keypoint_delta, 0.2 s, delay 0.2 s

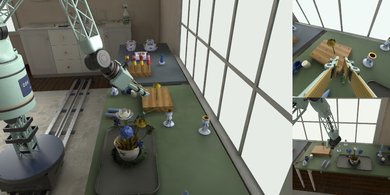R -27 541 1052, 57 70 43, 43 19 -88, 20. Base. Camera 689, -1 48 88, 100 3 0

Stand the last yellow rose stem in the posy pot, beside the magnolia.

R523519573500508490509494493 B500500500
